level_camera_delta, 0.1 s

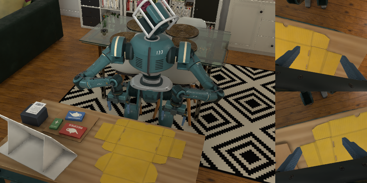R -97 1144 1418, 7 100 -3, 95 -8 -32, 110. L 216 1139 1318, -7 100 3, 95 8 -32, 110. Base. Camera 1252, 1 58 82, 100 -1 0

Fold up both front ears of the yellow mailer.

R501514501500500500487 L500515500500500500487 B500500500
